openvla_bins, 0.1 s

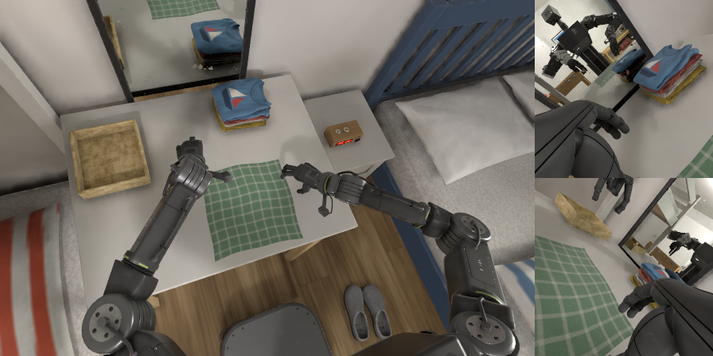R 75 16 981, -38 26 89, -70 -71 -9, 55, tips 13 6 104, 20 72 105, 5 75 105, -8 34 56, -18 33 50. L -186 -48 868, -14 25 96, 15 96 -23, 57, tips 13 -5 105, 20 -73 106, 5 -76 105, -9 -33 55, -18 -32 50. Base. Camera 1748, 15 -39 -91

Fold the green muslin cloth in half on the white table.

125 123 130 123 131 135 122 128 128 128 128 131 128 128 126 128 128 128 128 128 128 128 128 128 129 127 129 125 129 128 128 128 128 130 128 128 131 128 128 128 128 128 128 128 128 128 128
